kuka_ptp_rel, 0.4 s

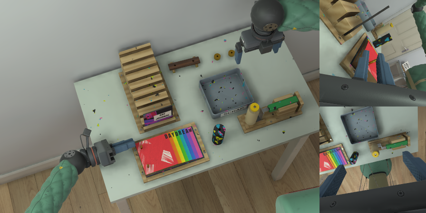R joints 101 40 -78 117 -74 103 -101, 634 -92 361, 0 0 -100, 0 -100 0, 110. L joints 78 80 -110 111 1 54 -75, 590 344 62, 7 -99 -8, -68 -11 72, 16. Torso joints 614. Base. Camera -30 371 1708, 40 -9 -91, -30 -95 -4

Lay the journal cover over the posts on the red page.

R: PTP_REL {A1 0.16, A2 -0.04, A3 0.10, A4 -0.09, A5 0.18, A6 0.13, A7 0.01}
L: PTP_REL {A1 0.86, A2 -2.24, A3 -0.43, A4 -1.87, A5 2.59, A6 0.84, A7 -16.44}
SET_torso({t1 -2.4})
